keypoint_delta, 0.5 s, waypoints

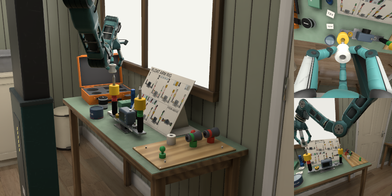R -182 345 1847, 1 100 0, 14 0 -99, 35, tips 0 -27 152, 22 13 152, -22 13 152. Base. Camera 635, 0 27 96, 100 0 0

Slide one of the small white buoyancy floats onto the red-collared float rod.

R505533505502499486497500515t500510496i488493494m513493495 B500500500
